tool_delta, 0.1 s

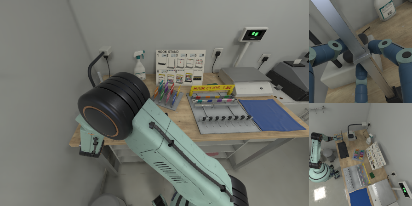R -249 455 450, 1 1 100, 49 87 -1, 32, tips 0 -26 146, 17 11 148, -23 15 146. Base. Camera 626, 0 71 71, 100 0 0

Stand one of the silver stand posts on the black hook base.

R491515500500500500485t500502500i488493494m506501499 B500500500
